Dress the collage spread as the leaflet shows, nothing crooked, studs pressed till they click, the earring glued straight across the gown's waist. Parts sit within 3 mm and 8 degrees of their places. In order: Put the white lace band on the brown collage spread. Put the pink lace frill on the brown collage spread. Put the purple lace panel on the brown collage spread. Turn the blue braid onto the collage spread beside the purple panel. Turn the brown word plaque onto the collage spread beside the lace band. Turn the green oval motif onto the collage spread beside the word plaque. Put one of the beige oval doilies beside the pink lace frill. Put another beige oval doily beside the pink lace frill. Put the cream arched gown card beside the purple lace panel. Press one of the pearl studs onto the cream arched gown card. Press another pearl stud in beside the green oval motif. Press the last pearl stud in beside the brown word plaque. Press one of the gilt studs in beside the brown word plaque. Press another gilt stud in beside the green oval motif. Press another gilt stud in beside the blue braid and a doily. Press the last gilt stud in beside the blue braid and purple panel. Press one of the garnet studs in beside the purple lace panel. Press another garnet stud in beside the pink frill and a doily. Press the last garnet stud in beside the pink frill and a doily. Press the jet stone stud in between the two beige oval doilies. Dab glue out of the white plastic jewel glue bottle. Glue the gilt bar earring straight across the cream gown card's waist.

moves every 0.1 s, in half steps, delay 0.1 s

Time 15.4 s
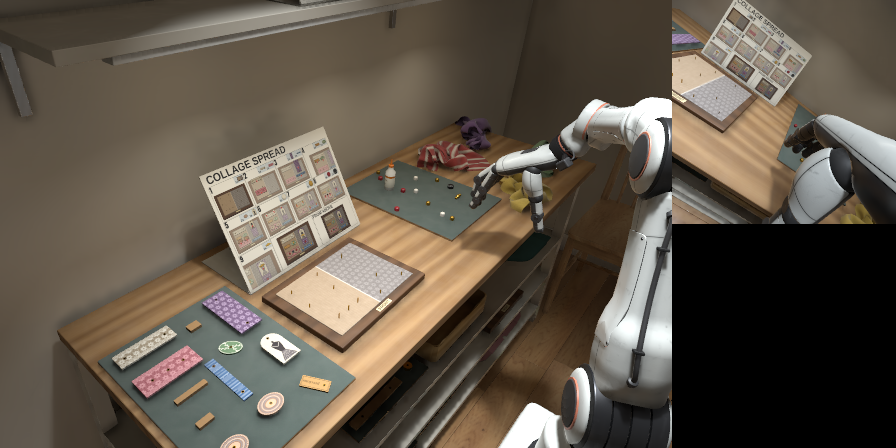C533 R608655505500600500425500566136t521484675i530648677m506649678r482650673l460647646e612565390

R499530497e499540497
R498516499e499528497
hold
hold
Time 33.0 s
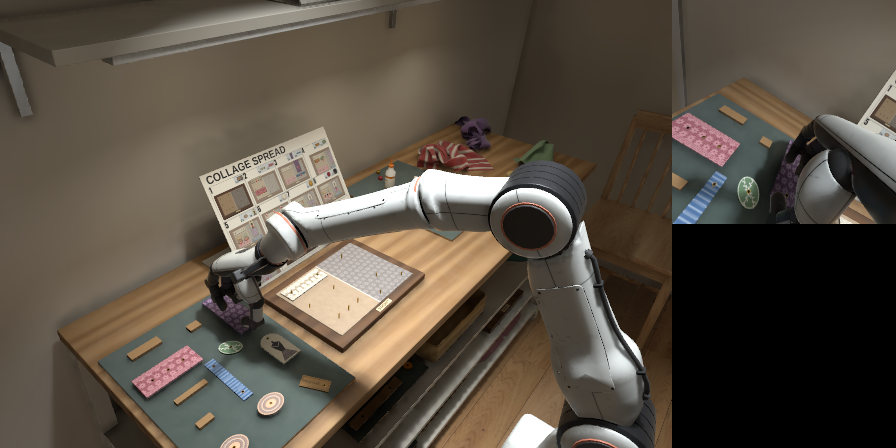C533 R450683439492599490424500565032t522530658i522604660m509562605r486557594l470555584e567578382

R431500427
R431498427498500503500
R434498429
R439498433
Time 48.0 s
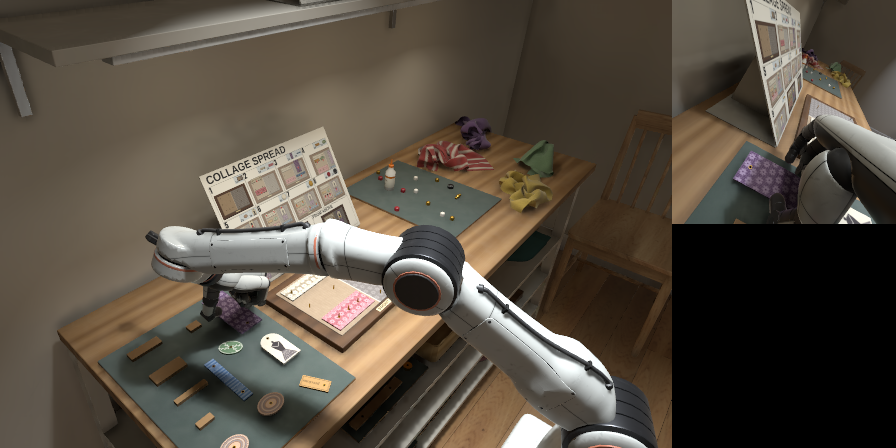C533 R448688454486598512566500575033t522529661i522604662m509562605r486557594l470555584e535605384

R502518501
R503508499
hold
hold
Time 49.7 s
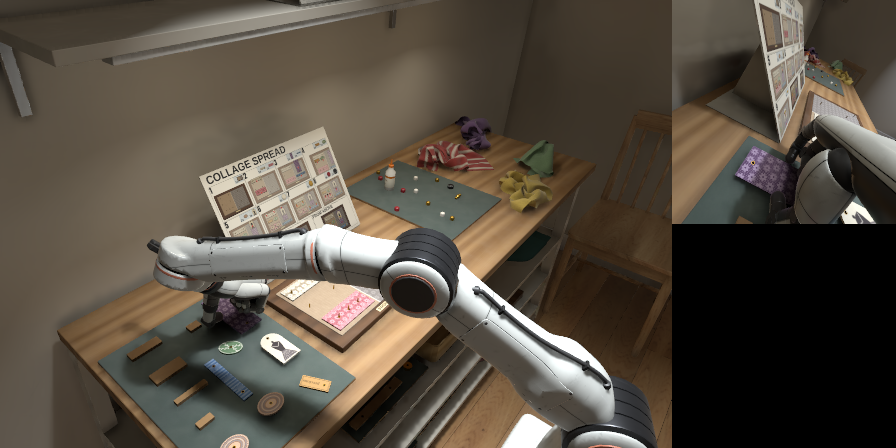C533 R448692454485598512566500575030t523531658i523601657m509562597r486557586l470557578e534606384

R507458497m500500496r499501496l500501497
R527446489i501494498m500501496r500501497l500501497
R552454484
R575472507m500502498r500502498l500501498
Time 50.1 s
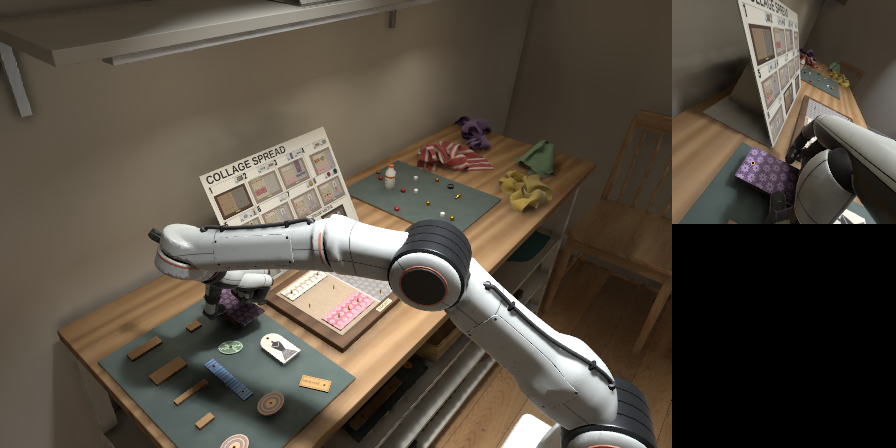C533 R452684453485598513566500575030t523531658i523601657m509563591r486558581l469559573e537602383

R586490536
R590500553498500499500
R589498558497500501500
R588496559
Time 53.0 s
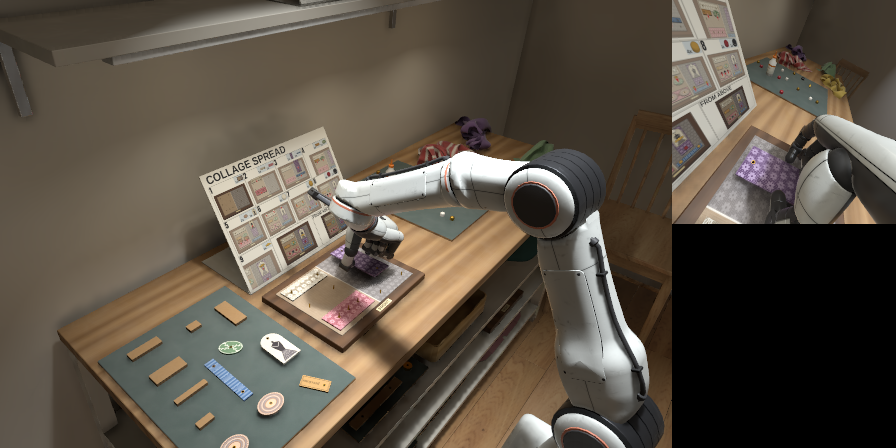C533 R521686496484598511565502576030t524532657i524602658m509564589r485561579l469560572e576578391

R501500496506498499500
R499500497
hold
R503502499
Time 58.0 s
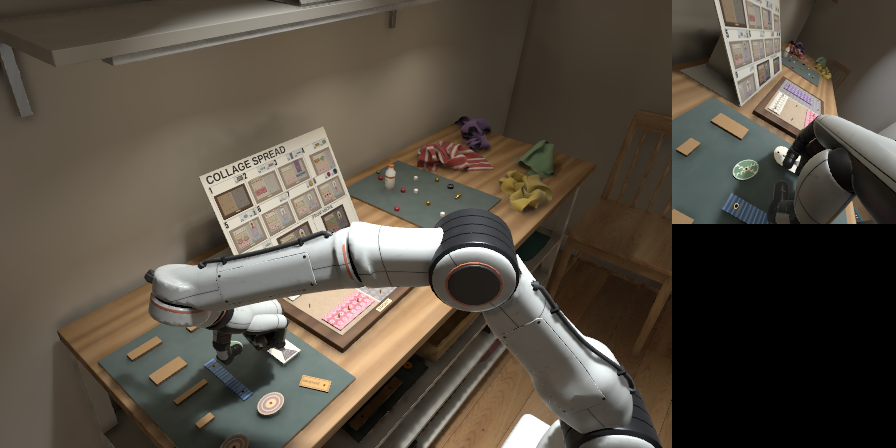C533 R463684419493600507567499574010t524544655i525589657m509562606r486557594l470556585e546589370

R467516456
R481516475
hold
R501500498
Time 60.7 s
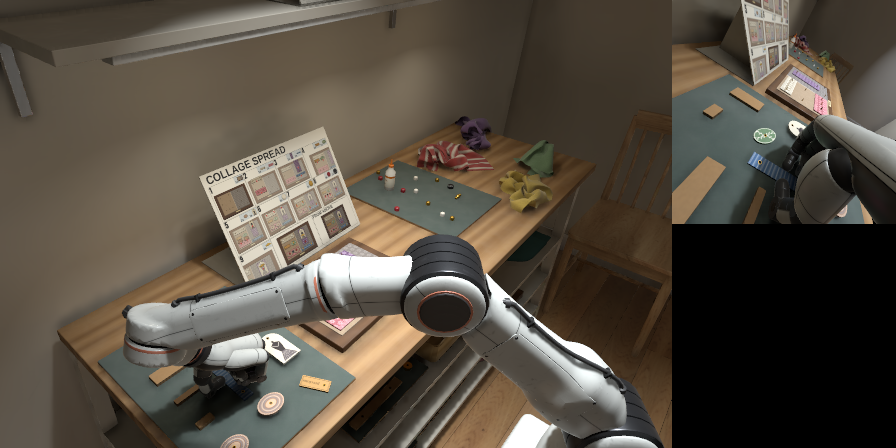C533 R455695409493600505567501574004t524548655i525585657m509562605r486557594l470556585e537597367

Rt501502498i501496498m500500496r500500496l501500497
Rt500503497i500496497m500499495l501501496
Rt501505498i501495498m500500495r500500496
Rm500500495r500500496l501501496
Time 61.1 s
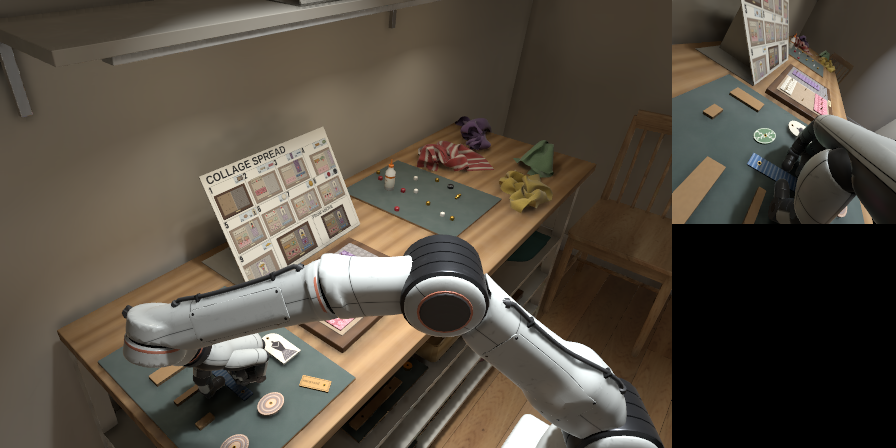C533 R455695409494600505567501574005t525547655i526584657m509562603r486557592l470556583e537597367

Rm500500495r500500496
Rm500500496r500501496l501501497
R502488501t501507497i501494497m500500496r500501496l500501497
R503468502501498498500m500500496r500501496l500501497
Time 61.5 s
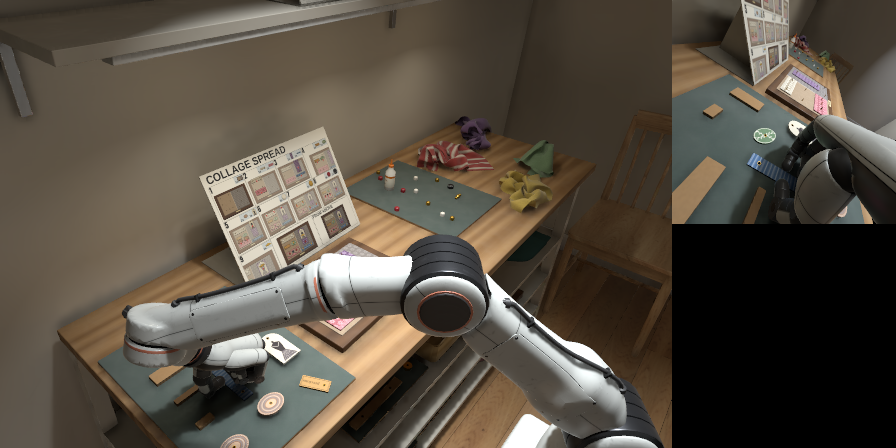C533 R455695409494600505567501574005t525547655i526584657m509561596r486557586l470557578e537597367

R515448510500492500500m500500496r500501496l500501497
R532438524500484500500m500501496r500501497l500501497
R550446541500476500500r499501497l500501497
R560470550500470500500
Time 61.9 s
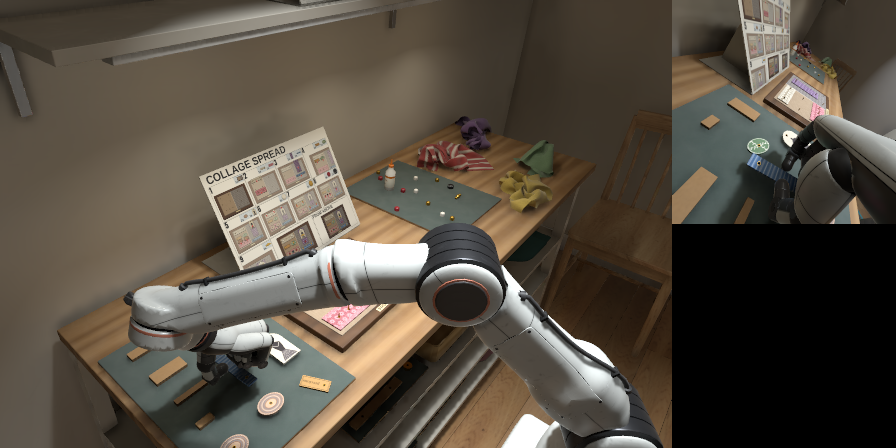C533 R458686412494600505562500579005t525547655i526584657m509562591r486559582l469559574e543591367

R567490555500466500500m500502499r499502499
R570496554500466500500
R570496557500466500500
R570496557502466501500
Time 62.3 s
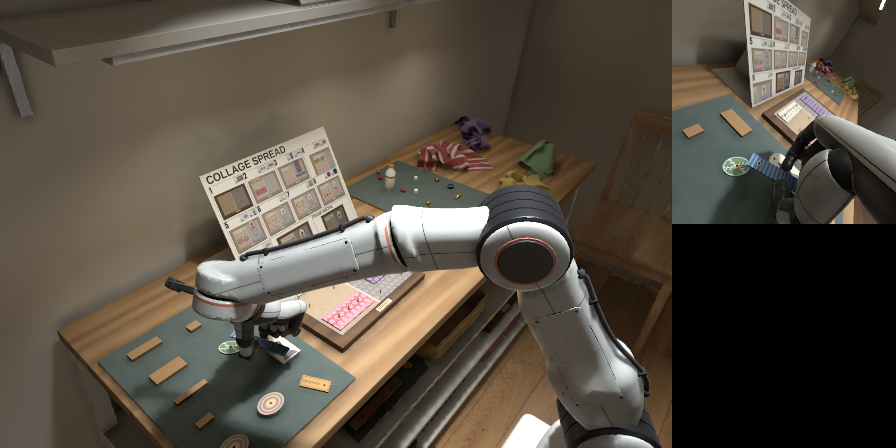C533 R471682423493600502540501591006t525547655i526584657m509564589r486560580l469559572e560579369

R570498557503464499500
R570498557503464499500
R570496557500466500500
R570496557500466500500
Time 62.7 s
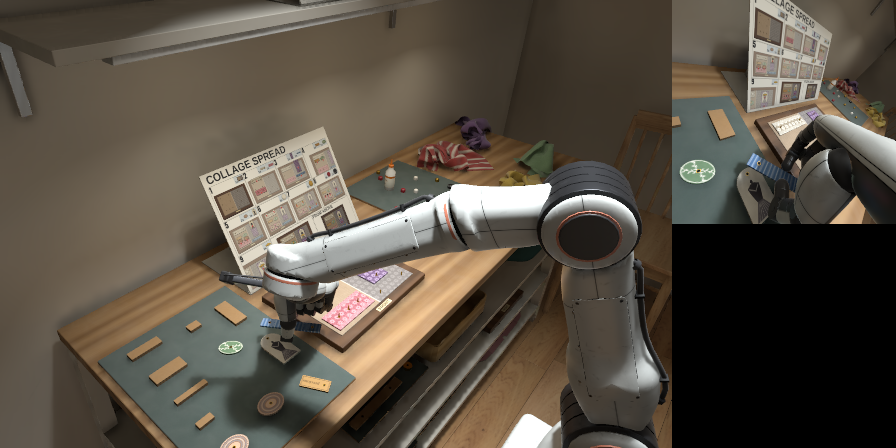C533 R486683435492600500514501599006t525547655i526584657m509564589r485560580l469559572e577572370

R570496557502466501500
R570498557502466501500
R569498556502466501500
R564498555502468501500
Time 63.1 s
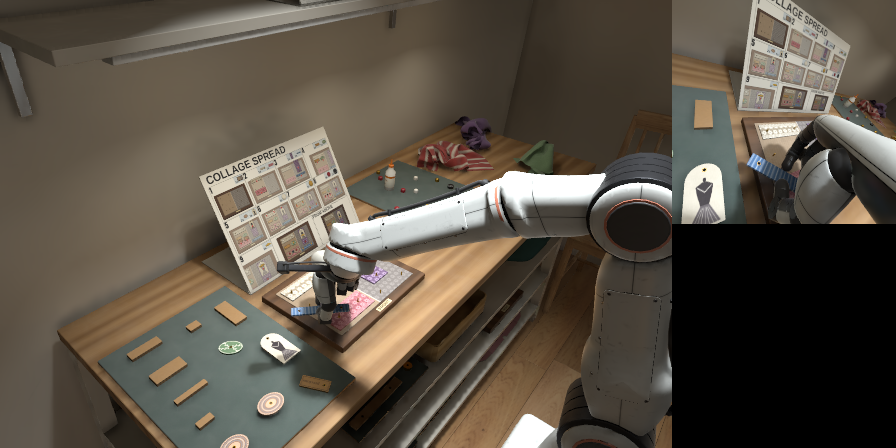C533 R500682447493600498488501599006t525547655i526584657m509564589r485560580l469559572e591569368

R559496549502470501500
R551496542500474500500
R543498536501480498500
R540498534503482499500
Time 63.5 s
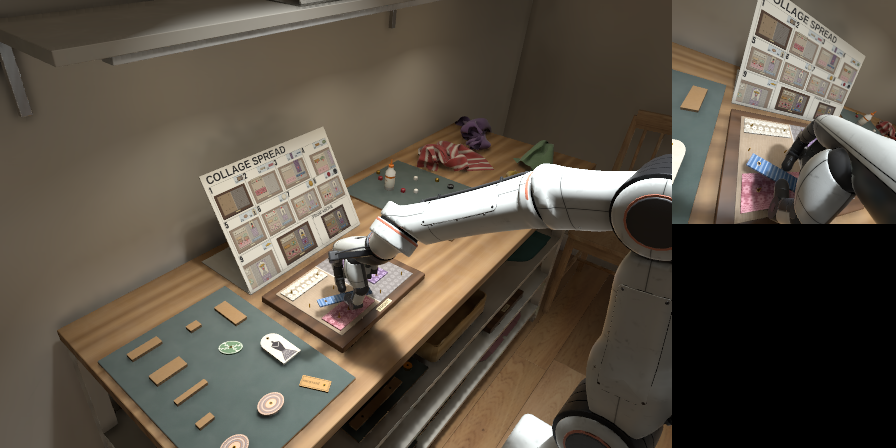C533 R513682458493600496465502594006t525547655i526584657m509564589r485560580l469559572e597568367

R541498532502482501500
R539498531500482500500
R536498532500482500500
R538500530500480500500
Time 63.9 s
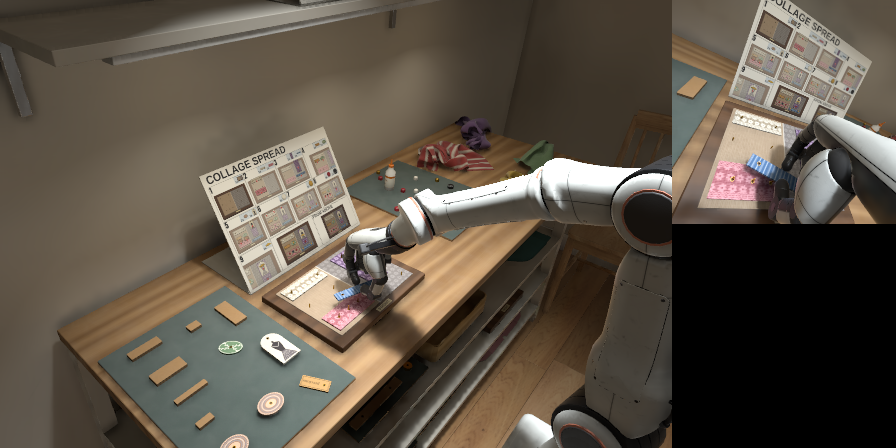C533 R520682464494600495453501588006t525547655i526584657m509564589r485560580l469559572e598568368

R539500531500480500500
R540498534502480501500
R541498535502478501500
R548502537500476500500
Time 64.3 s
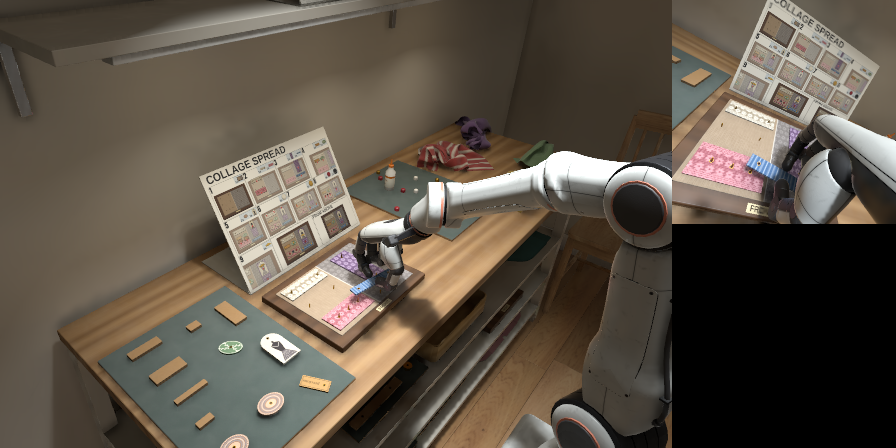C533 R529682472494600494439501579006t525547655i526584657m509564589r485560580l469559572e598568372

R551506542500474500500
R538518533500478500500
R522530517500488500500
R509526504
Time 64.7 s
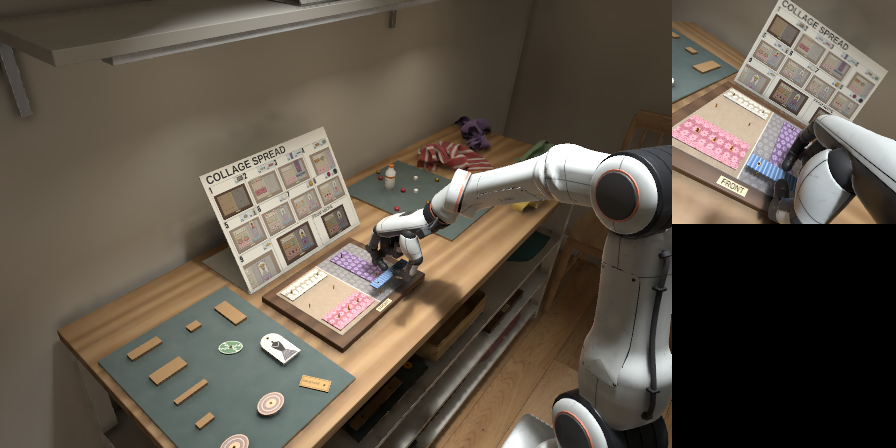C533 R538683480495600494427501568006t525547655i526584657m509564589r485560580l469559572e597570381

hold
hold
hold
hold
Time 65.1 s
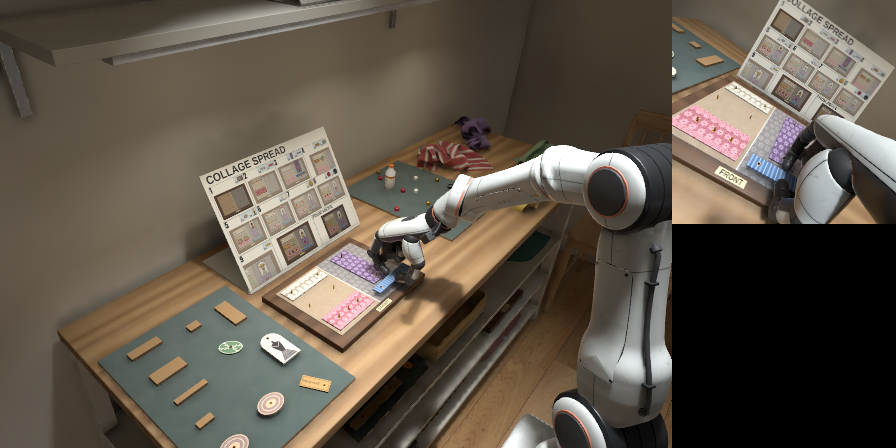C533 R540687481495600493425501566006t525547655i526584657m509564589r485560580l469559572e597571383

hold
R498500496
hold
hold
hold
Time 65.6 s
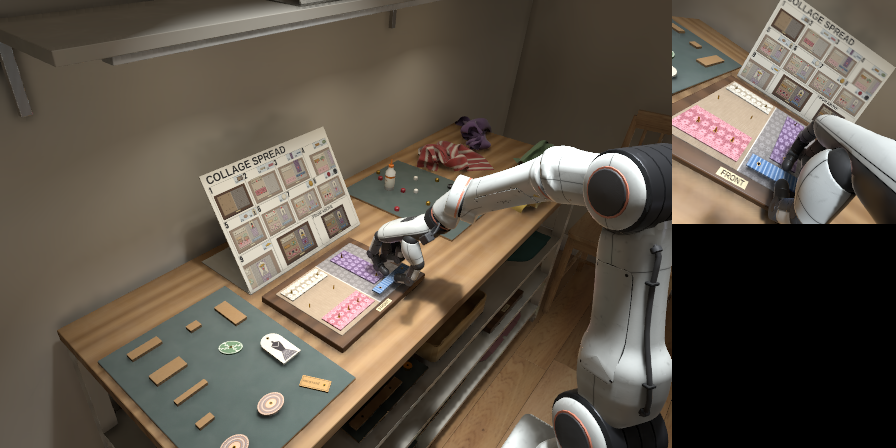C533 R539688481496600494425501566006t525547655i526584657m509564589r485560580l469559572e597570383

R503498499499498502500
R503500499496498502500
R502502501496500502500
R500502500497500505500
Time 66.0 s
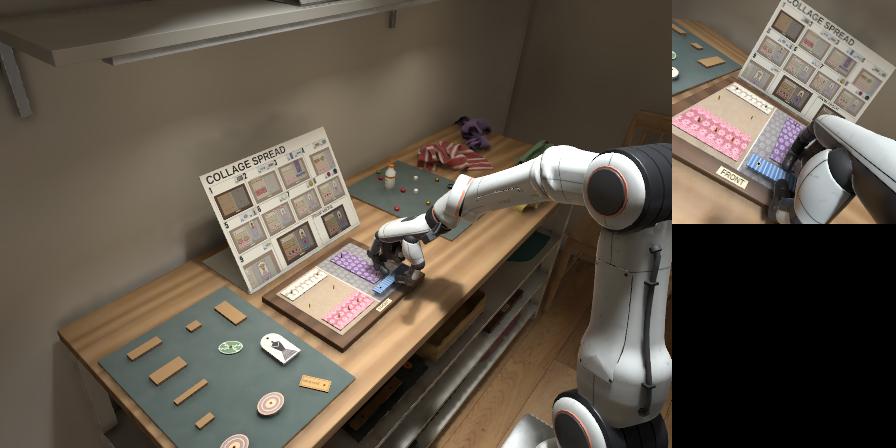C533 R540688481495600492424501565006t525547655i526584657m509564589r485560580l469559572e597571384

R500500500497500505500
R503500499498500503500
R503502499
R501504498
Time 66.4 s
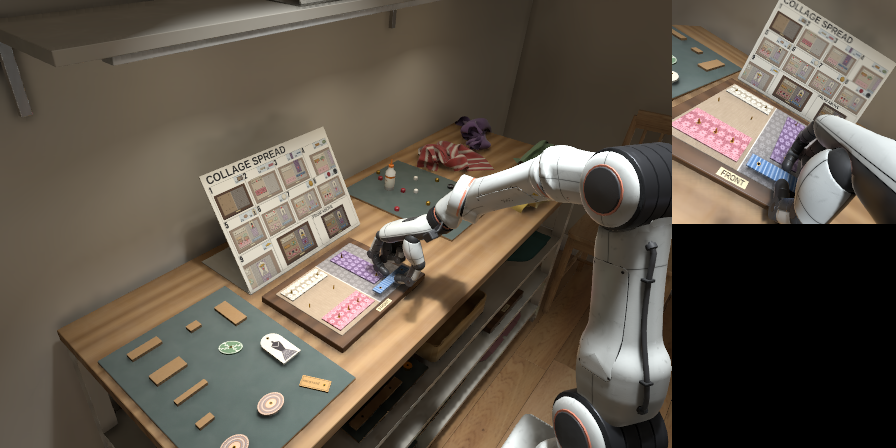C533 R540688481492599490424501565006t525547655i526584657m509564589r485560580l469559572e597571385

R501504498
R501504498
hold
hold
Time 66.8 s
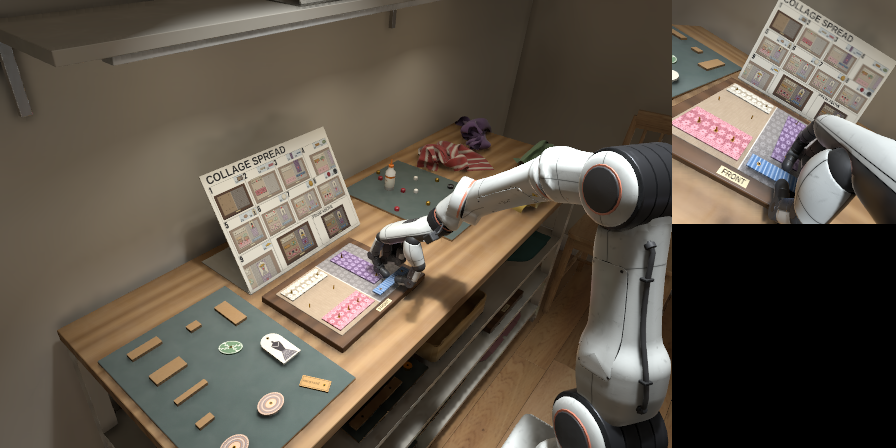C533 R540689481492599490424500565006t525547655i526584657m509564589r485560580l469559572e597571386

hold
R500502500497500501500
R500504500496500502500
R500504500
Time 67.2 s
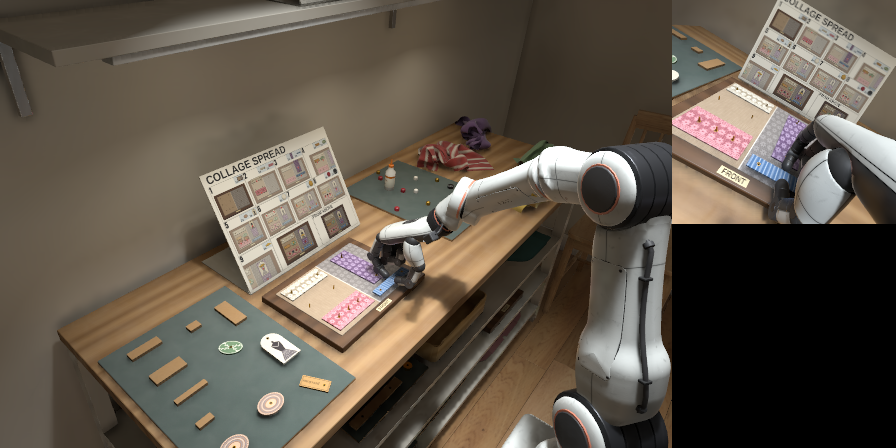C533 R540690481492599489424501565006t525547655i526584657m509564589r485560580l469559572e597572386

R501504498498500503500
hold
hold
hold
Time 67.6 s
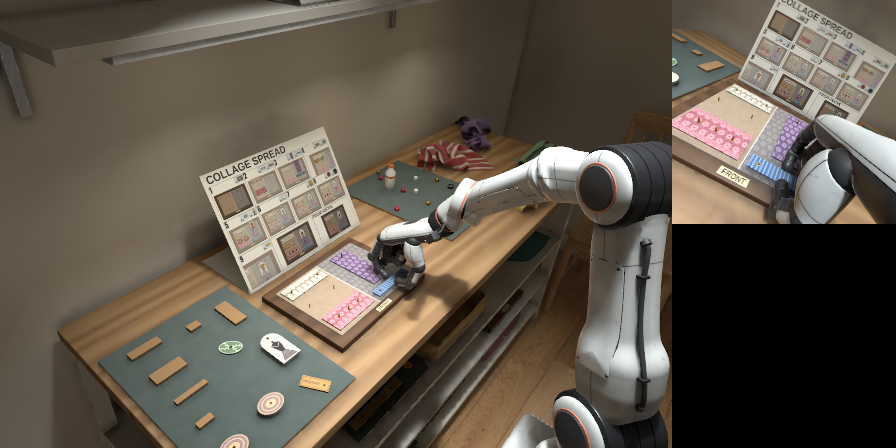C533 R540690481490599487424500565006t525547655i526584657m509564589r485560580l469559572e597572388

Rt500504499i500497499
Rt500499500i500499500
Ri500501500
Rt500498500i500502500
Rt500497500i500503500
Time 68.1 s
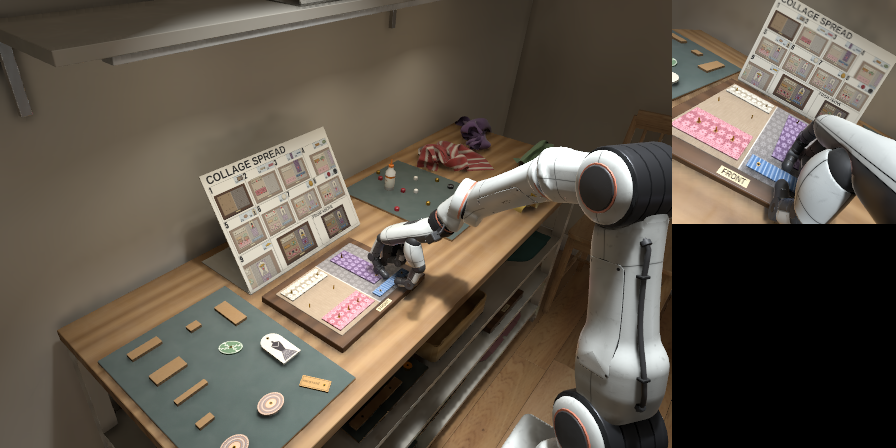C533 R540691481490599487424500565006t525546655i526584657m509564589r485560580l469559572e597572388

Ri500504500
Rt500499500
Ri499504501
Ri499504501
Rr501500500l499500500
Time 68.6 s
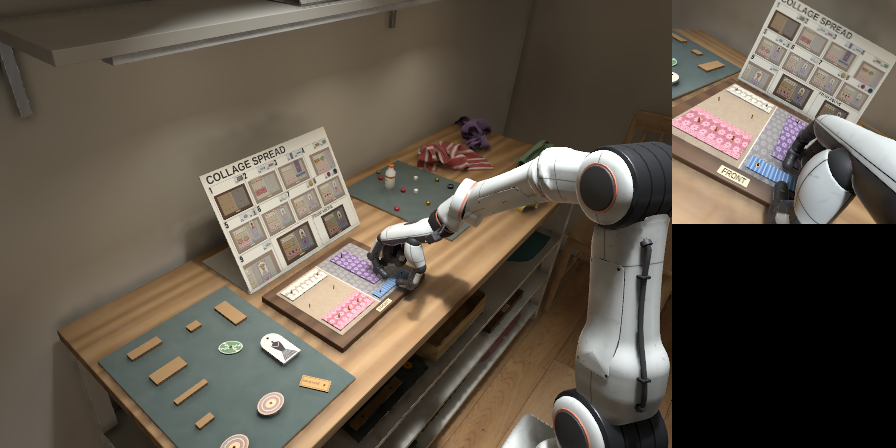C533 R540691481490599487424500565010t525544655i526587656m509564589r485560580l469559572e597572388

Ri500503501
hold
Ri500501501
hold
Ri500500501r499500500l501500500
R499488497500498500500t500498500i500503500m500499505r499498503l502498503
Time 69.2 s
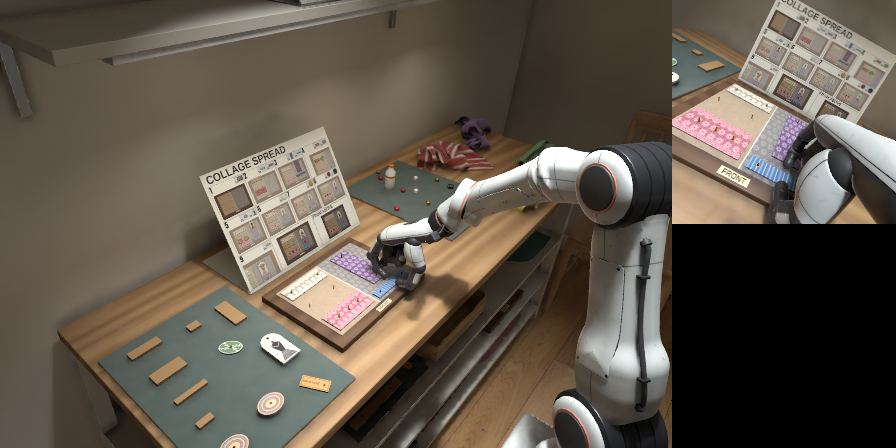C533 R540691481490599487424500565012t525544655i525589657m509564589r486560580l468559572e597572388

R497468493500494500500m500499508r499499505l501499505
R490462483501486498500m500499508r500499505l501498504
R481474468501476498500i500499500m500500509r500498509l501498508
R475490459500468500500m500499508r500498507
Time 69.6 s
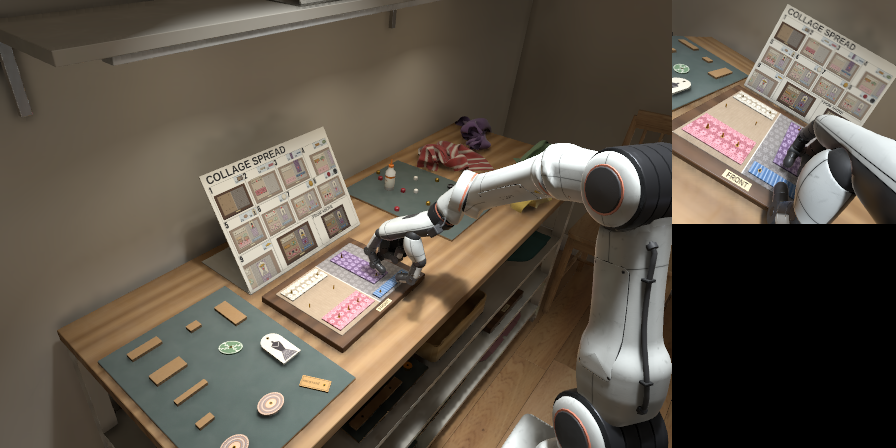C533 R538685478491599487420500559014t524542655i525592657m509563597r486559585l469557577e597571385

R472496455501462503500m500499507r500499507l500500504
R472498452501462503500r500500503l501500503
R472498452500462500500r500500502
R472498452500462500500
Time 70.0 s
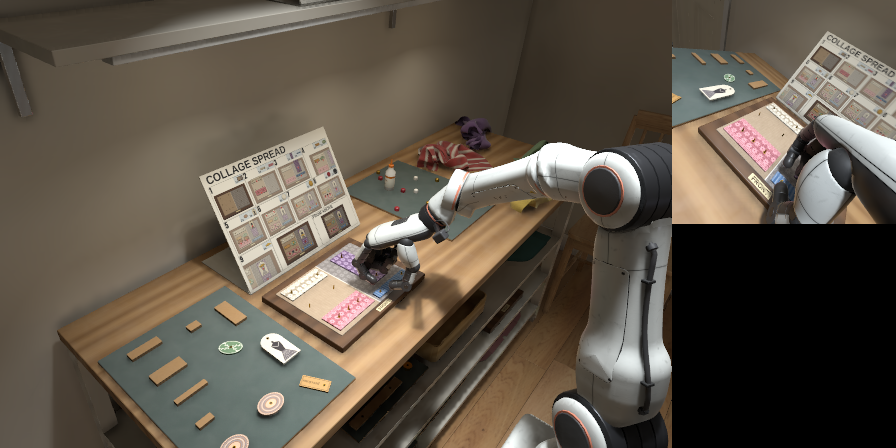C533 R532684468494599487407499536013t524542655i525591657m509562605r486557593l470556583e596571384

R471498454499462502500
R474500453499464502500
R472500452499464502500
R472500452499464502500
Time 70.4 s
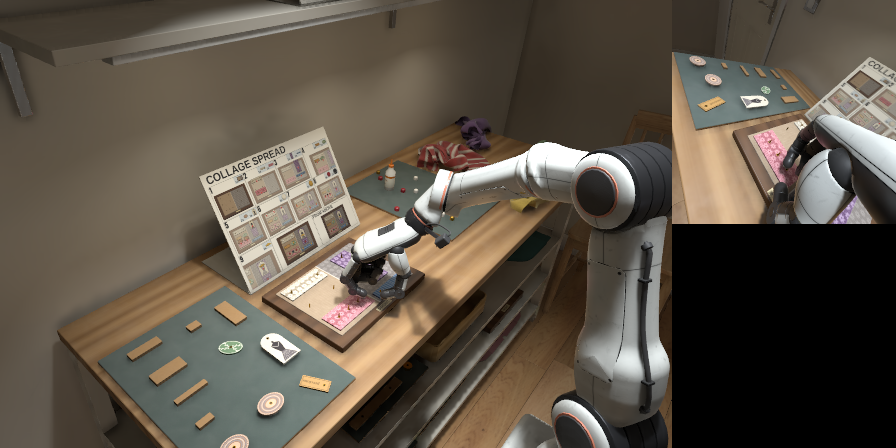C533 R527684459498599487401499511013t524542655i525591657m509562605r486557594l470556584e594571385

R471498454499462502500
R471498454499462502500
R472500452499462502500
R472500452499464502500
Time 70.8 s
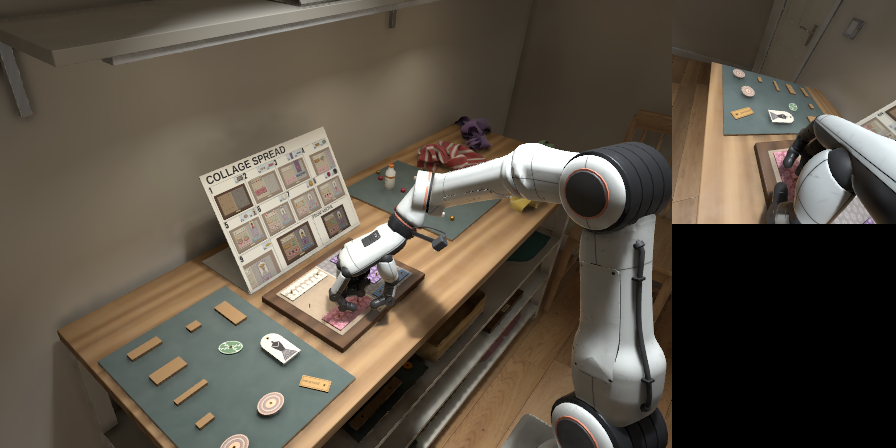C533 R520684448501599488402499479013t524542655i525591657m509562605r486557594l470556584e591572386

R472498452501464503500
R472498452501464503500
R472498452500462500500
R472500452500464500500
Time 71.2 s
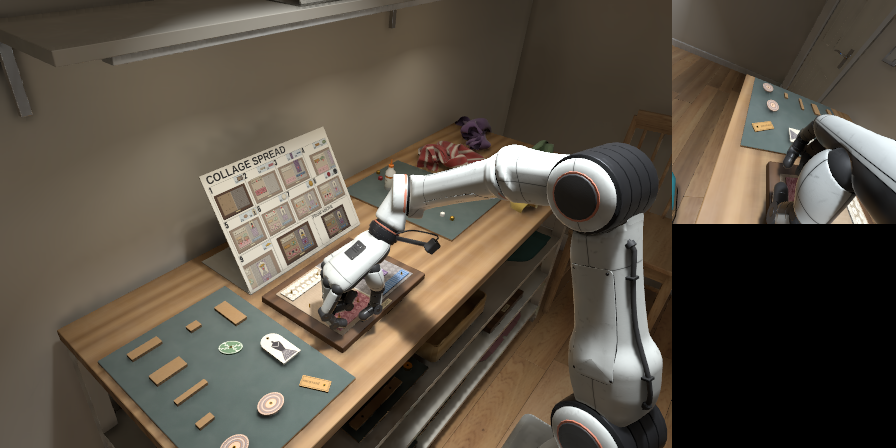C533 R514684437503599490412498453013t524542655i525591657m509562605r486557594l470556584e587573387

R473500451499464502500
R474498453499464502500
R474498453500464500500
R472500452500462500500
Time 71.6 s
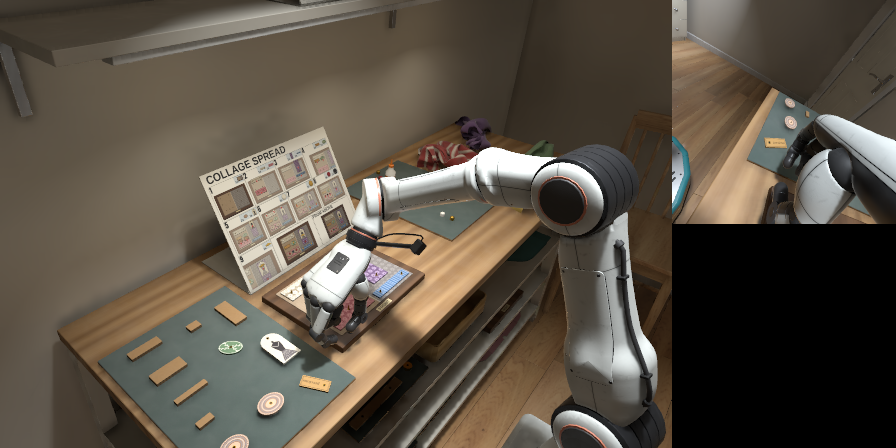C533 R509684429505600492426499433013t524542655i525591657m509562605r486557594l470556584e582574387

R472498452500464500500
R474498453499464502500
R475498452499464502500
R475498454500466500500
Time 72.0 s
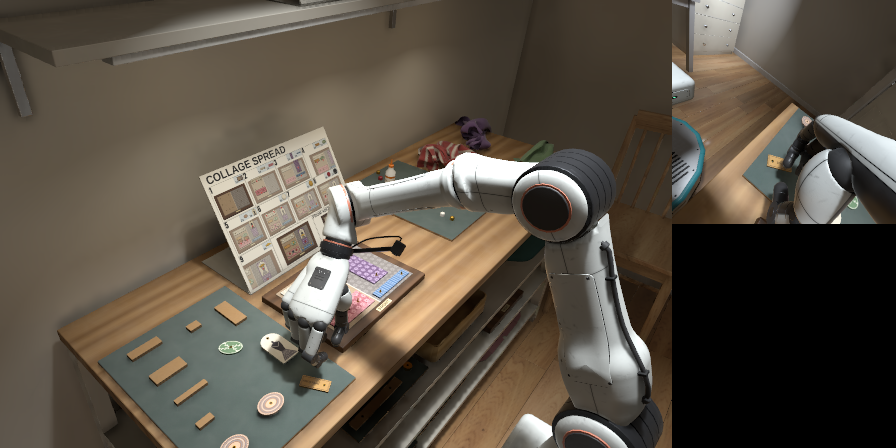C533 R502684417507600495451499413013t524542655i525591657m509562605r486557594l470556584e576576387

R476498457500466500500
R480506465500472500500
R486514474500480500500
R494514484499490502500
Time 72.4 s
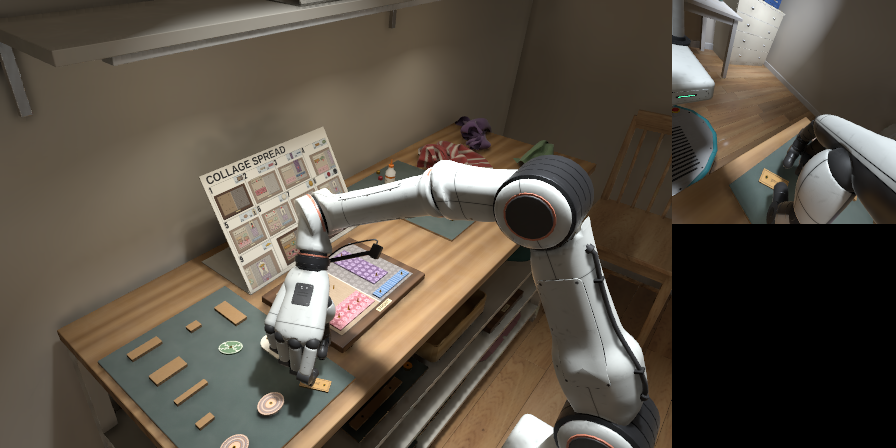C533 R497685409508600498473501404013t524542655i525591657m509562605r486557594l470556584e570578386

hold
hold
R502498501500500500500
hold
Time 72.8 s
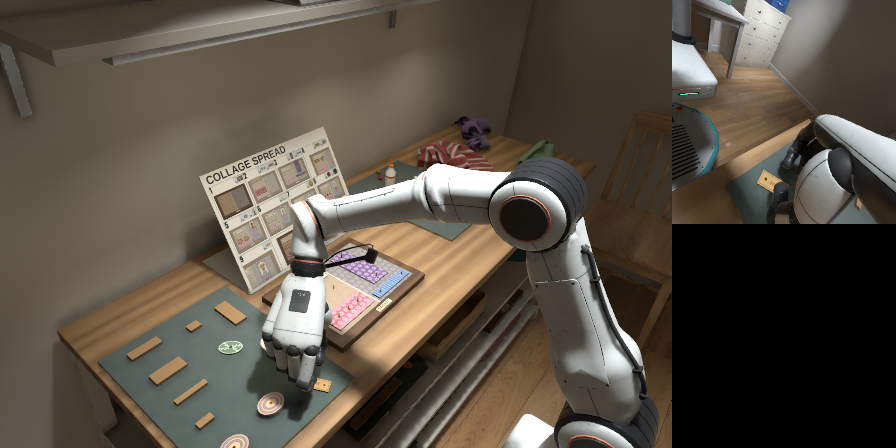C533 R496687407508600498476500403013t524542655i525591657m509562605r486557594l470556584e569579386

hold
hold
hold
R504498501
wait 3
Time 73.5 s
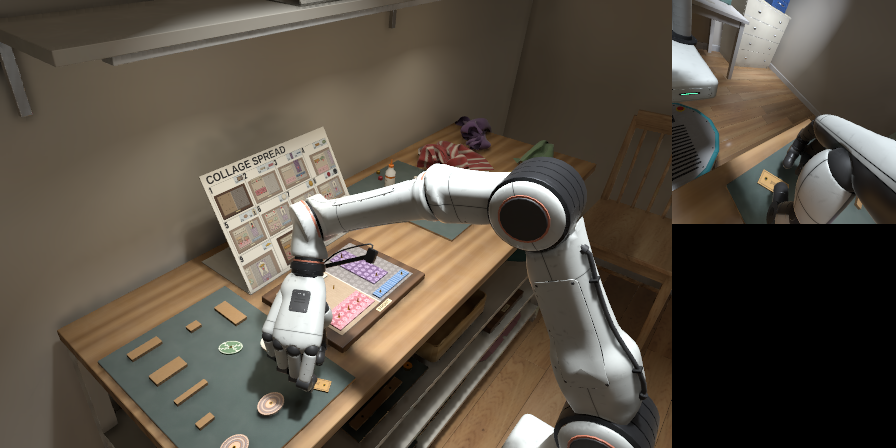C533 R496687407508600498476500403013t524542655i525591657m509562605r486557594l470556584e569579386

R503512499
R502528501
R502534501
R502530501
